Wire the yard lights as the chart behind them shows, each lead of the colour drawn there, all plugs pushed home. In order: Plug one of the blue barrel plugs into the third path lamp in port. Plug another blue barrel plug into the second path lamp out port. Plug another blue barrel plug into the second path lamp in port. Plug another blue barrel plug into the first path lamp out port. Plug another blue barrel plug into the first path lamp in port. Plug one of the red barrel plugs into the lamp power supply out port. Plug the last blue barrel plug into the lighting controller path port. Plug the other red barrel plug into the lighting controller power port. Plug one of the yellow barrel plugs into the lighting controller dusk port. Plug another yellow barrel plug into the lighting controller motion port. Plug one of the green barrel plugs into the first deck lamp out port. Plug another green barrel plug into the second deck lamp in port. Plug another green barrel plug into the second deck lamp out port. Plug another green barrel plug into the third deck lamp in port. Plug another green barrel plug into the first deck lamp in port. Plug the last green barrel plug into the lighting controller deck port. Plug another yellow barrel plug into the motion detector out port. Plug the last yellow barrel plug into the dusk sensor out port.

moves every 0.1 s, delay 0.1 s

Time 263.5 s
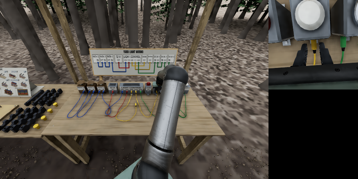C538 R556652433500596527600500500026e545554339 E467539

R464490476500499500500
R460495474
R458499474499498500500
R457500474
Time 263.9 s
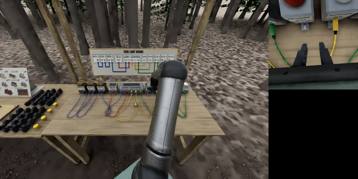C538 R540648422500596527600500501026e537544331 E467539

R457502474499498500500
R458504474
R459506475500498500500
R460507475500498500500
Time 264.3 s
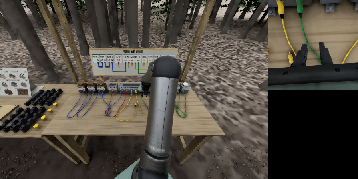C538 R521649411499596526600500504026e527537325 E467539

R464507477
R469506481499498501500
R479504487
R487502492500499500500
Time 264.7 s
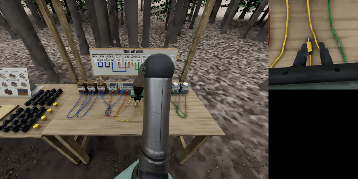C538 R506652401498597526600500507026e520534321 E467539

hold
R499500499
hold
hold
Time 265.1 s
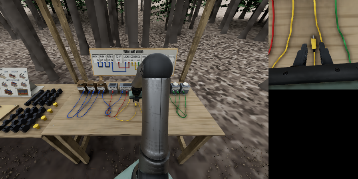C538 R504652400498596526600500507026e518534320 E467539

R500507500
R500515500499501500500
R500521500e501509513
R500523500500501500500
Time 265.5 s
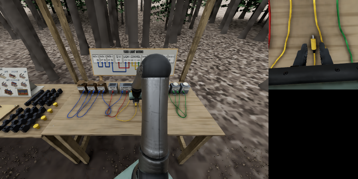C538 R504657400498597525600500506026e518535322 E467539

R500519499
R499511499
R500505500
hold
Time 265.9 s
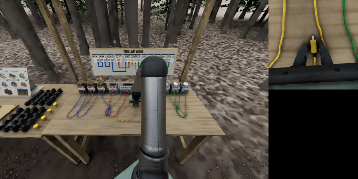C538 R504663400499597525600500506026e517538327 E467539

hold
R501500500500500500474
hold
R500500500
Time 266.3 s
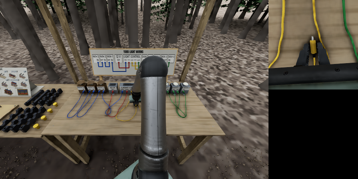C538 R504664400499597526600500506012e517538327 E467539

hold
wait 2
R500493500
R501484501
R505472504
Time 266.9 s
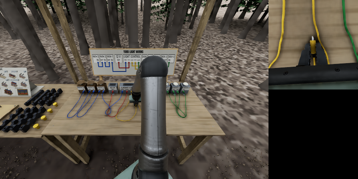C538 R504663400499597525600500506011e517538326 E467539

R510467509500501500500
R521476519
R531489529500501500500
R537497534500502500500
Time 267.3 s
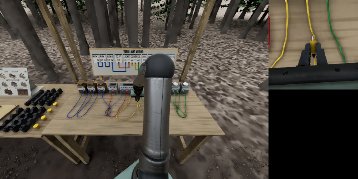C538 R509651405499597526600500505011e521535322 E467539

R537499534
R537499534500501500500
R536500533500502500500
R530506528
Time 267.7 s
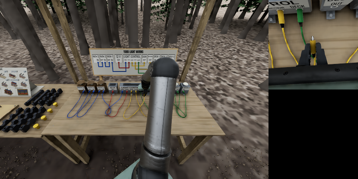C538 R525650419499597525600500503011e529541330 E467539

R523512522
R514513514501501500500
R507511507
R502506502
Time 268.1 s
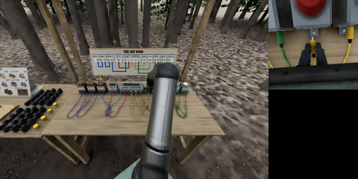C538 R536654429499597525600500501011e534549338 E467539

hold
R500500500
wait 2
R500500503
R500500506
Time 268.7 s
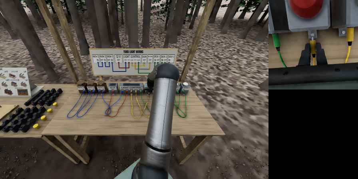C538 R537655430500597526600500500011e534550339 E467539

R499500508
R499500509
R500500510
R500499510501500500500
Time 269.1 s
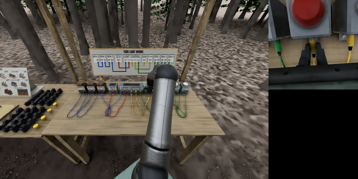C538 R536655433500597526600500500011e534552341 E467539

R500499511503500500500
R500498512504500500500e503503502
R500498510e503502501
R500498509e501500501
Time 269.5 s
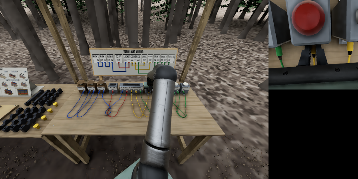C538 R536655436500597526600500500011e535554343 E467539

R500499506502500500500e500499500
R500500502501500500500e500499499
R500500501e500499498
R500501500e500499499
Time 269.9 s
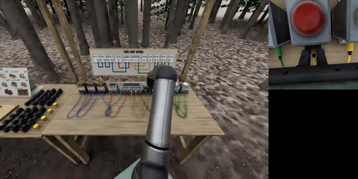C538 R536655436500597525600500500011e535554342 E467539

R500501500500500500500
hold
hold
R500501500500500500515
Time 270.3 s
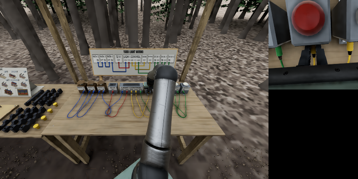C538 R536655435500597526600500500011e535553342 E467539

hold
hold
hold
R500498499
R500492498
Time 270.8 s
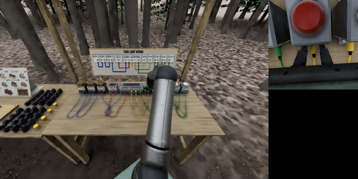C538 R536656435500597526600500500026e535553342 E467539

R500483494500500500514
R499474484
R497467474
R496466464
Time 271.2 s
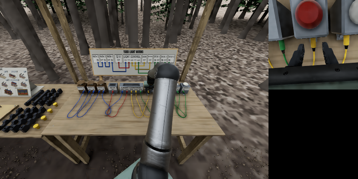C538 R536649432500597526600500500040e534549337 E467539

R495469458
R495471456
R494472455
R495472455
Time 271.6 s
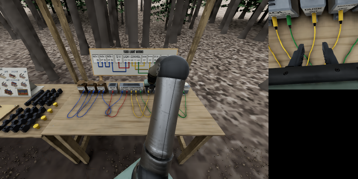C538 R534635415500596526600500500040e532535320 E467539

R495472456
R495475460
R496479465
R497485476
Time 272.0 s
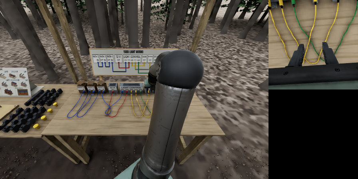C538 R532623395500596526600500500040e526525300 E467539

R498491485
R499496493
hold
hold
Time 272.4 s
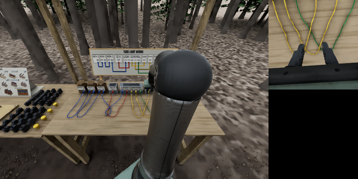C538 R531618388500597526600500500040e523523291 E467539

hold
hold
hold
hold
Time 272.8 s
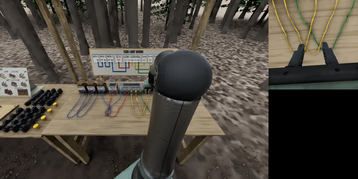C538 R531618388500597526600500500040e523523291 E467539

hold
hold
hold
hold
